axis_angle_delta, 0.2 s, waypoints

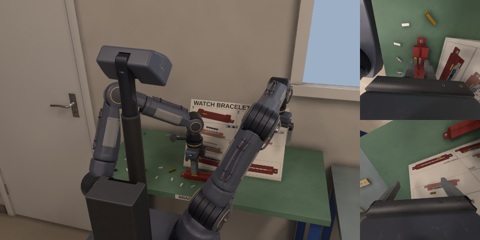R 441 -379 181, 0 0 -100, 26 97 0, 110. L 349 -78 43, 0 0 -100, 100 0 0, 23. Base. Camera -766 -379 887, 84 27 -47, 29 -96 -3

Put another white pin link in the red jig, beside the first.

right position: 0.0 0.0 0.0
left position: 0.8 2.1 2.0; rotation: -0.06 0.31 -0.95 0.4
base: 0.0 0.0 0.0
